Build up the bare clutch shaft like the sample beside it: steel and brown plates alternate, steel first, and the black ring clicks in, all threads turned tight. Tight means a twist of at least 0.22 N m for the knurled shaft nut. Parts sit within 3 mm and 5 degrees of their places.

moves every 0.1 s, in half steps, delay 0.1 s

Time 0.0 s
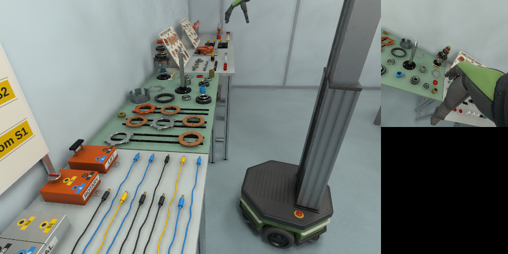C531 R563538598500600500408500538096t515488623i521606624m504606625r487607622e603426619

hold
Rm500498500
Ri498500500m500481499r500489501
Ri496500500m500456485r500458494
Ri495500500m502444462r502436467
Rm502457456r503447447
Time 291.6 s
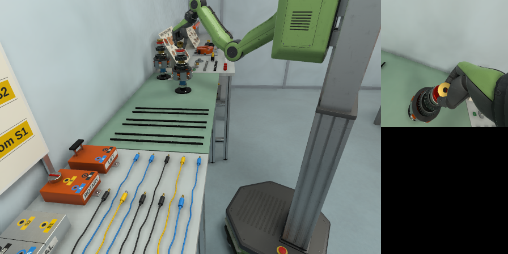C531 R482563567500600500412500548012t516526624i516561624m506545563r490543556e550564530

Rt500498500i500500499m500499502r500499502
Rt500495500i500504500m500499503
Rt496496500i504504500m500499503r500499502
Rt491500500i509502500m500500503r500499502
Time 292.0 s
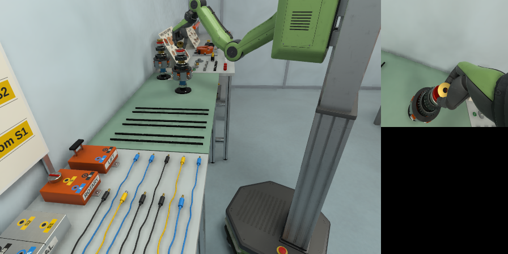C531 R482563567500600500412500548015t516523624i516562623m506544564r490542557e550563530

Rt486504500i512496500r500499502
Rt487507500i512494500m500500502r500500502
Rt494509500i506493500
Rt502511500i499491499m500500502
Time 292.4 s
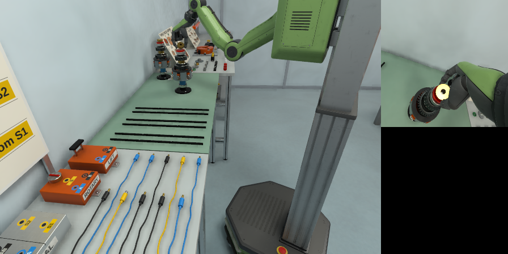C531 R482562567500600500412500548015t503523624i529562624m506544567r490541560e550563530

R500500500t508513499i494489497r500500501
Rt511511500i493489497
Rt510511499
Rt510510499i494492497
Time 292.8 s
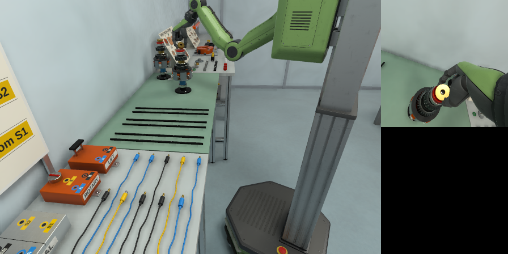C531 R482563567500600500412500548010t501526624i530558624m506544569r490542561e550563530

R496500498t510510498i494492496
Rt510510498i493492496m500500501r500500501
Rt510510497i493492496
Rt510511497i494492496
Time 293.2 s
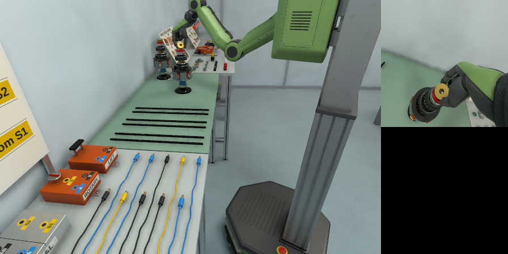C531 R482563567500600500412500548011t508525625i525559624m506544569r490542561e550564530

Rt509511497i495492496
Rt506506498
R504498500t500491501i497505501
Rt499488502i498508502
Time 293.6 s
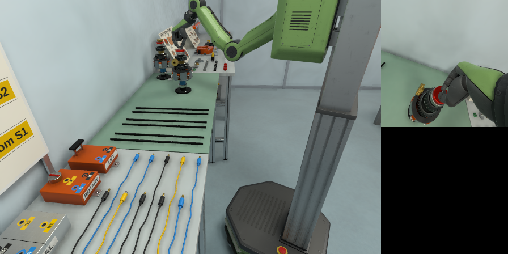C531 R481563567500600500412500548000t518535622i517555622m506544570r490542562e550563530

Rt499487502i498510502
R502500502t498492501i500506501
Rt493497500i506503500
Rt487502500i512498500
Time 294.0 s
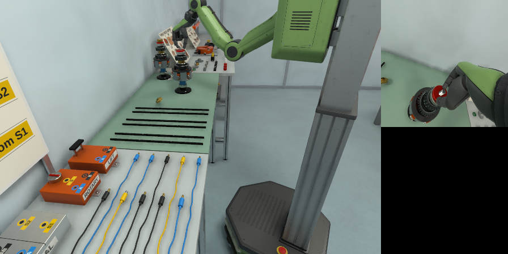C531 R482563567500600500412500548017t517522624i515564624m506544570r490542562e550563530

Rt485506500i514494500
R500500498t490507500i510493499
Rt498509500i502492499
Rt505510499i496490497
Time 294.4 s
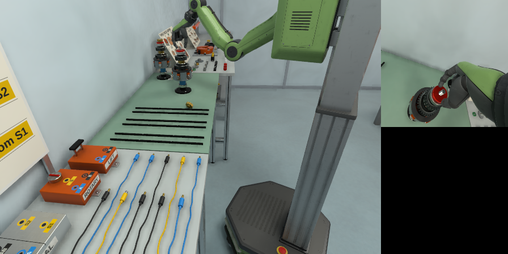C531 R482563567500600500412500548012t502526624i530560624m506544570r490542562e550563530

Rt507511499i493490497
Rt507505500
Rt505502500i497498499
Rt504499500i498500500
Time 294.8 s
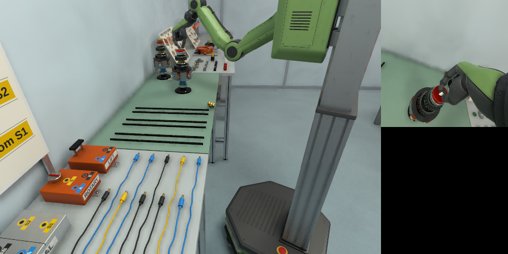C531 R482563567500600500412500548000t507536623i525550621m506544570r490542562e550563530

Rt505500499i498501500
Rt505500499i496501500
Rt505500498i496500499
Rt505500499i496500499
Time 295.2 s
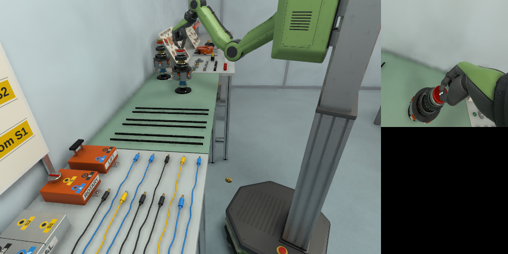C531 R482563567500600500412500548000t513535623i522551621m506544570r490542562e550563530

R502500504t505500499i497499499
hold
Rt500489502i497510503
Rt499486502i497513503
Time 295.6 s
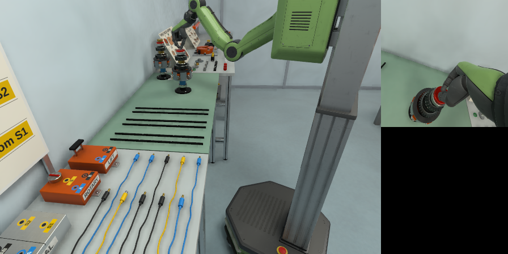C531 R481563566500600500412500548000t519536622i518552621m506544570r490542562e550564530

Rt498487501
Rt494493500i503505500
Rt489499500i510500500
R498500498t485504501i514496500
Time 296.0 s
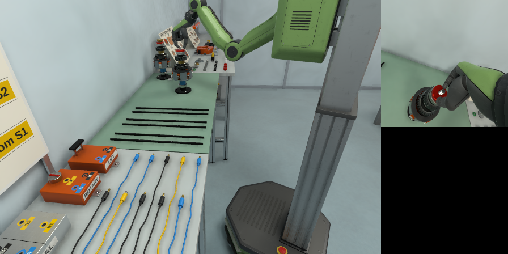C531 R482563567500600500412500548018t516522623i516564624m506544570r490542562e550563530

Rt487506500i512494500
R500500500t494508500i505493499
Rt502510499i498491498
Rt507511499i494489497
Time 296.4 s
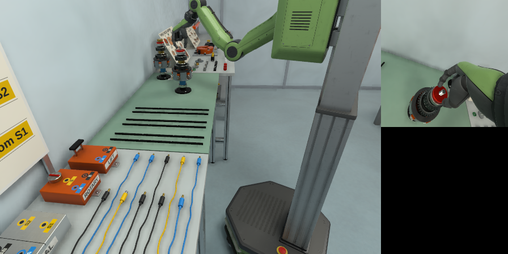C531 R482563567500600500412500548010t501527624i531559624m506544570r490542562e550563530

Rt509507500
Ri496496499
Rt505500500
Rt504500499i497501500
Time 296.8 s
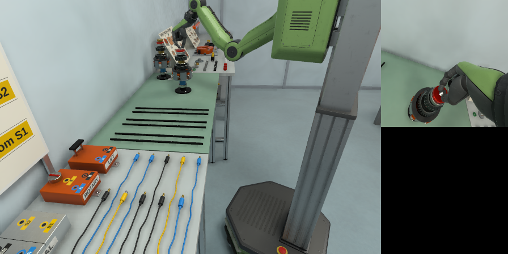C531 R482563567500600500412500548000t508536624i525549621m506544570r490542562e550563530

Rt505500498i497501499
R500500502t505500498i496501499
Rt505500499i496501500
Rt504501500i496500500
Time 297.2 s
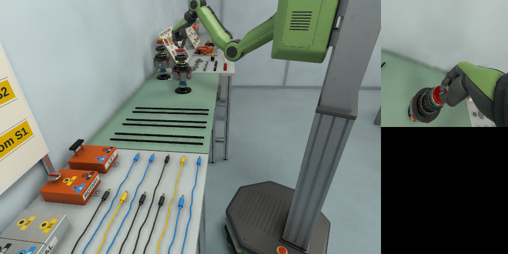C531 R482563567500600500412500548000t514535622i521551621m506544570r490542562e550563530

R504500504t503501500
Rt500490502i497509502
Rt499487502i497512503
Rt499486501i497513502
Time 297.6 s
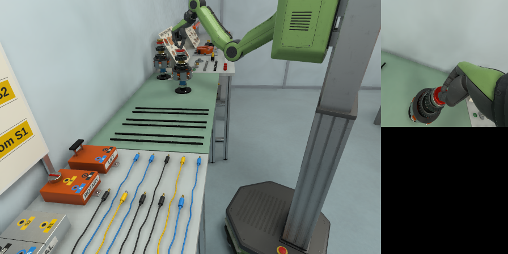C531 R481563566500600500412500548000t518535622i518553621m506544570r490542562e550564530

Rt497492500i501506500
Rt491497500i507502500
R496500496t486503500i513497500
R498500498t485506500i513494500
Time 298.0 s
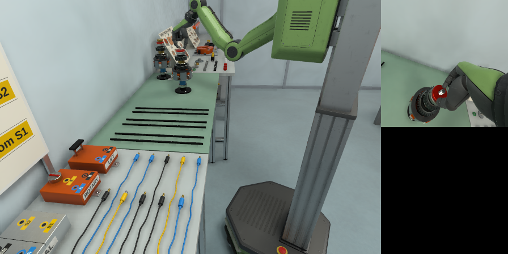C531 R482563567500600500412500548019t514521624i518565623m506544570r490542562e550564530

Rt491508500i508493500
Rt500509500i501492499
Rt506511500i495490498
Rt508510499i494490497
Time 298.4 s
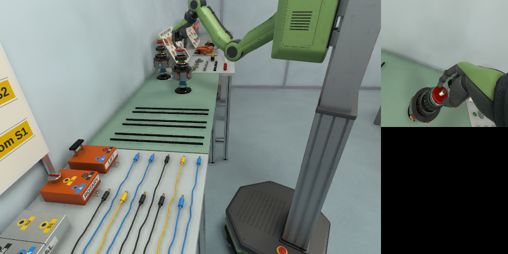C531 R482563567500600500412500548007t501529624i530558623m506544570r490542562e550563530

Rt508505500i496494498
Ri498498499
Rt505499500i498501500
Rt505500499i497501500
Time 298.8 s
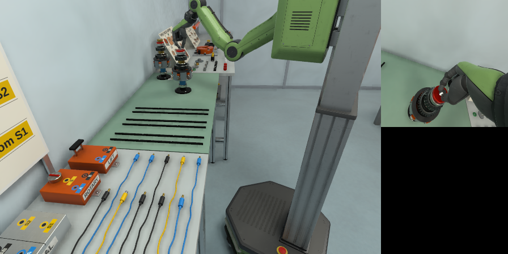C531 R482563567500600500412500548000t508536624i525549621m506544570r490542562e550563530

R500500502t505500498i496501499
Rt505500498i496501499
Rt505501498i496500499
Ri497500500
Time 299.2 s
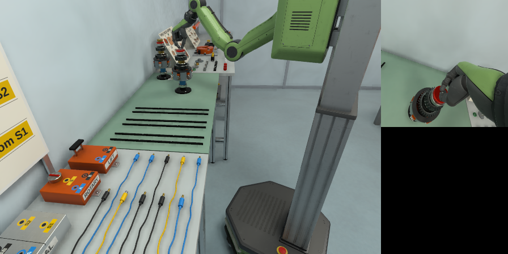C531 R482563567500600500412500548000t515535623i521552621m506544570r490542562e550564530

Rt503500500
R506498506t499488503i497510503
Rt499485503i497513503
R506500506t498487502i498512502
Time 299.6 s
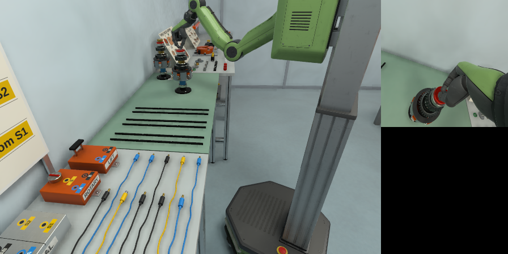C531 R481563566500600500412500548000t519534622i518553622m506544570r490542562e550563530

Rt493494500i504505500
R498500498t488500500i511499500
R496500496t485505500i514495500
R498500498t489507500i511493500
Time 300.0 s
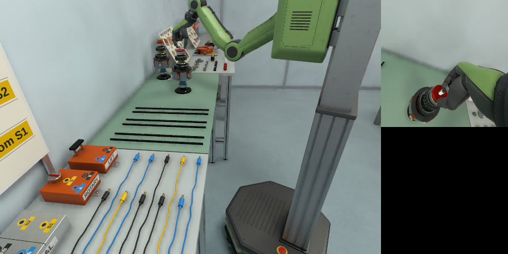C531 R482563567500600500412500548018t512522624i520565624m506544570r490542562e550564530

Rt496508500i503492499
Rt504510499i497491498
Rt507511499i494490497
Rt508506500i495493498
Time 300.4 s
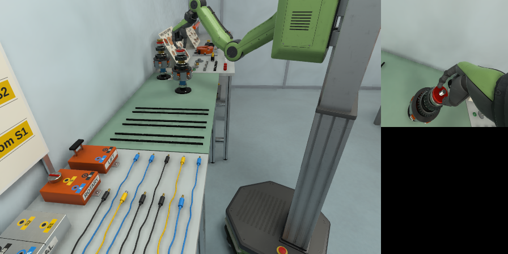C531 R482563567500600500412500548005t503530624i529555623m506544570r490542562e550564530

Rt506502500
Ri498500499
Rt504500499i497501500
Rt504500498i496501499
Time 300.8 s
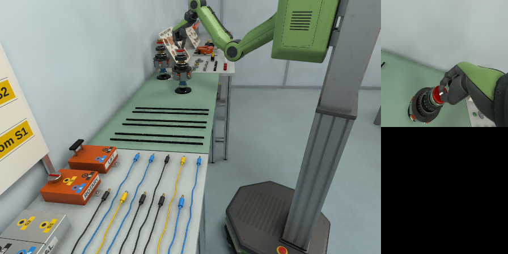C531 R482563567500600500412500548000t510535624i524549621m506544570r490542562e550564530

R500500502t505500498i496501499
Rt505500499i496500500
Rt505501499i496500500
R504498504
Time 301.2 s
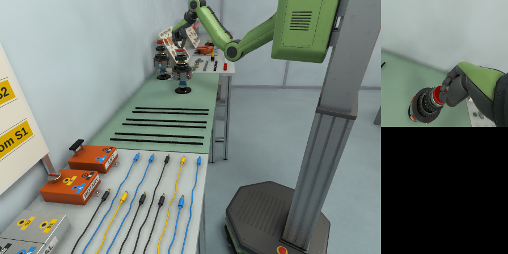C531 R482563567500600500412500548000t515535622i520552621m506544570r490542562e550564530

Rt500490502i497509503
Rt499486502i498512502
Rt499486502i498513502
Rt496492500i502506500
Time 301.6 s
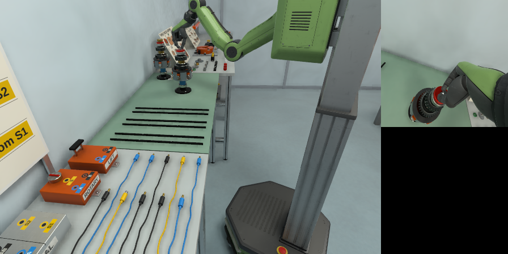C531 R482563566500600500412500548004t518532623i517556623m506544570r490542562e550564530

Rt490498500i508501500
R496500496t485504500i513496500
Rt486507500i513494500
Rt493508500i507493500
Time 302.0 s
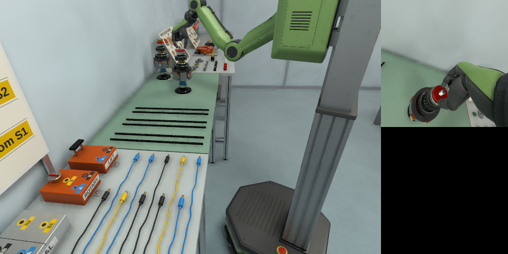C531 R482563567500600500412500548018t511521624i521564623m506544570r490542562e550564530

Rt501509500i499492499
R500500500t507511499i494490497
Rt509507500i494491498
Ri497495498
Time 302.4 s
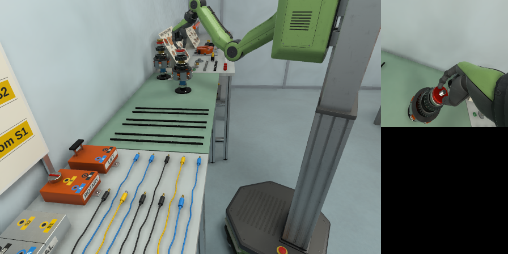C531 R482563567500600500412500548002t504532624i528554623m506544570r490542562e550563530

Rt505501500i498499500
Rt504500499i498501499
Rt505500498i497501499
Rt505500498i496501499
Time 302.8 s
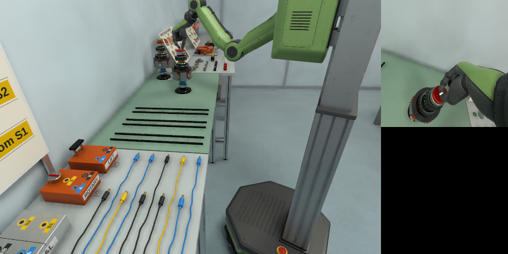C531 R482563567500600500412500548000t510535624i524550621m506544570r490542562e550564530

R502500502t505500499i496500500
Rt504501500i495500500
Rt504501500
Rt500491502i496508502
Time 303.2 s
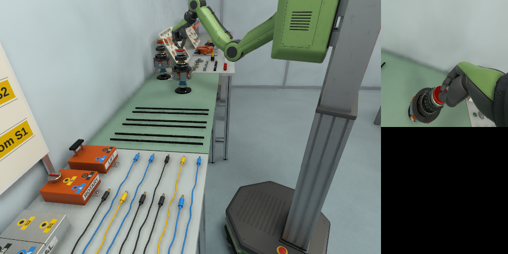C531 R482563567500600500412500548000t516535622i520552621m506544570r490542562e550564530

Rt500488501i498511502
Rt499486501i498512502
Rt498491500i500507500
Rt492496500i506503500
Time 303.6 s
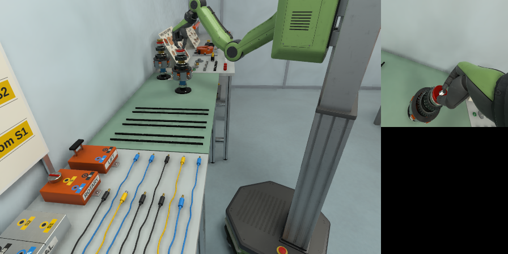C531 R482563567500600500412500548013t518525624i516562623m506544570r490542562e550564530

R496500498t487502500i512498500
Rt485506500i514494500
R500500500t490508500i509493500
Rt498509500i502492499
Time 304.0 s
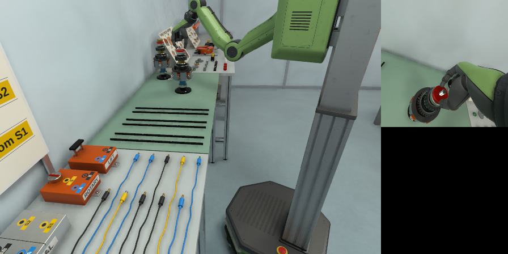C531 R482563567500600500412500548015t505523624i527563623m506544570r490542562e550563530

Rt505510500i496490498
Rt508511499i494489497
Rt507505500i495493498
Rt505502500i497498499
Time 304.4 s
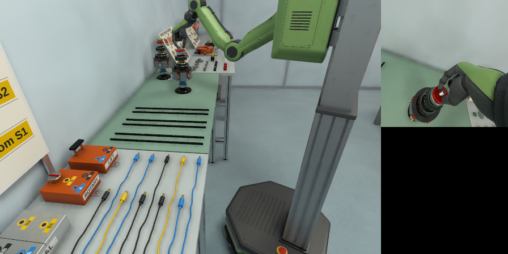C531 R482563567500600500412500548001t504533624i528553622m506544570r490542562e550564530

Rt504500500i498501500
Rt505500499i498501500
Rt505500499i496501500
R502500502t506500498i496501499
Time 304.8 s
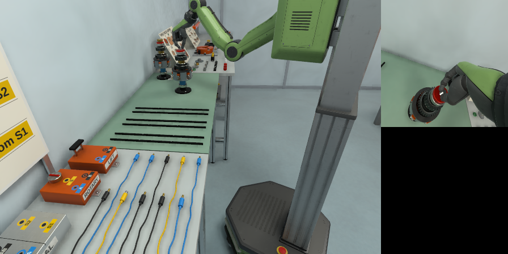C531 R482563567500600500412500548000t511535624i523550621m506544570r490542562e550564530

Rt505501499i495501500
Rt504501499
Rt503500500
Rt500489502i498510503
